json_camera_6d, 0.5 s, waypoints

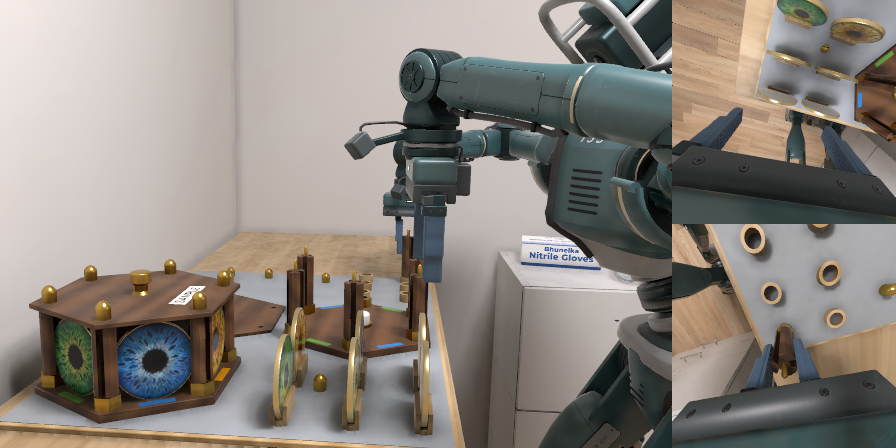R 158 53 1428, -1 99 16, -98 -4 17, 27. L 106 41 771, -1 99 17, 4 -17 99, 110. Base. Camera 373, 1 -99 -17
{"right": {"position": [0.158, 0.053, 1.428], "rotation": [-0.172, 0.158, -0.972, -0.985, -0.038, 0.169], "gripper": 0.027}, "left": {"position": [0.106, 0.041, 0.771], "rotation": [-0.999, -0.019, 0.033, 0.035, -0.165, 0.986], "gripper": 0.110}, "base": [0.000, 0.000, 0.000]}

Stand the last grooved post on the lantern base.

{"right": {"position": [0.138, 0.020, 1.382], "rotation": [-0.062, 0.163, -0.985, -0.998, -0.024, 0.059], "gripper": 0.000}, "left": {"position": [0.107, 0.041, 0.771], "rotation": [-0.999, -0.019, 0.033, 0.036, -0.165, 0.986], "gripper": 0.110}, "base": [0.000, 0.000, 0.000]}
